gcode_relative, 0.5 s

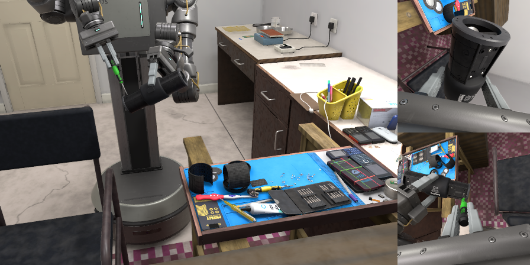R 497 -34 304, 49 33 -81, 23 -94 -25, 16. L 571 98 235, 72 -25 -64, 50 -46 74, 69. Camera 1620 47 611, -88 15 -46, 18 98 -3

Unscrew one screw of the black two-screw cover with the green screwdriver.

T1 G91 G1 X-1.9 Y-2.7 Z0.9 A16.8 B25.5 C-43.7 S0.0
T2 G91 G1 X0.0 Y0.0 Z0.0 A0.0 B0.0 C0.0 S50.3
